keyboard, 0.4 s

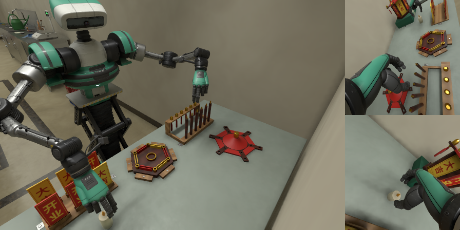R -227 575 342, 0 100 2, 73 1 -68, 62, tips 15 9 124, 24 86 125, 6 86 125, -10 40 67, -21 39 59. L 117 445 831, 0 100 -1, 13 1 99, 40, tips 15 -19 124, 24 -74 125, 6 -74 125, -10 -40 66, -22 -39 60. Base. Camera 689, 0 55 83, 100 1 0

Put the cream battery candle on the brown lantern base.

R> a11 f34 s7
